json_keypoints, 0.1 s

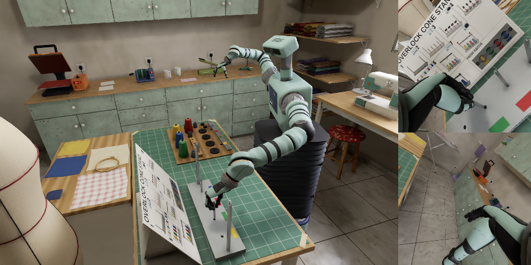R 400 -398 1142, 0 -1 -100, 91 -42 0, 81, tips 13 -10 103, 18 89 104, 3 90 105. L 478 698 954, 0 0 -100, -95 -32 0, 0, tips 13 -32 105, 20 -43 105, 6 -45 105. Base. Camera 488 1316 1607, 5 -88 -48, -100 -3 -4
{"right": {"points": [400.1, -397.5, 1261.8, 354.2, -376.9, 1141.8, 445.5, -419.3, 1141.8], "thumb": [12.6, -10.3, 103.3], "index": [17.8, 89.0, 104.3], "middle": [3.4, 89.6, 105.3]}, "left": {"points": [477.5, 698.3, 1074.4, 468.4, 695.2, 954.4, 487.4, 701.6, 954.4], "thumb": [13.4, -31.6, 104.5], "index": [20.2, -42.6, 105.1], "middle": [5.6, -45.3, 105.0]}, "base": [0.0, 0.0, 0.000]}

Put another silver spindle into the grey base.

{"right": {"points": [399.9, -397.7, 1261.9, 354.0, -377.0, 1141.9, 445.3, -419.4, 1141.9]}, "left": {"points": [477.4, 696.3, 1075.5, 468.4, 693.3, 955.4, 487.3, 699.8, 955.5], "thumb": [13.6, -35.8, 103.0], "index": [19.4, -40.9, 104.3], "middle": [5.3, -43.9, 104.1]}, "base": [-0.1, -0.1, 0.000]}
